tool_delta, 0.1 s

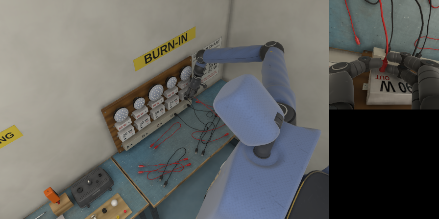R 103 1268 1298, -20 98 -1, -59 -13 -80, 6, tips 0 -15 158, 15 14 159, -15 14 161. Base. Camera 1424, -6 73 68, 100 8 0

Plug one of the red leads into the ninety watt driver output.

R499500501500500500516t500491502i500508501m500509499 B500500500
